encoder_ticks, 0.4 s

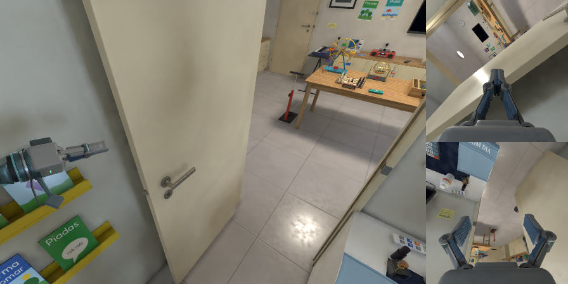R joints 150 70 -98 102 -70 115 -144, 360 -404 1382, 33 0 -95, 0 100 0, 96. L joints 89 99 -48 117 127 -48 38, 409 369 1417, 79 -58 -20, 25 59 -76, 0. Torso joints 423. Base. Head 11 38. Camera 76 17 1740, 77 15 -61, 19 -98 0
3750,2848,930,3211,1256,3359,405,96,3062,3174,1497,3375,3495,1506,2476,0,423,0,0,2048,2173,2478

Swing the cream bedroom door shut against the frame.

3750,2847,929,3211,1256,3358,405,96,3047,3126,1495,3282,3481,1479,2430,0,423,0,0,2048,2173,2478
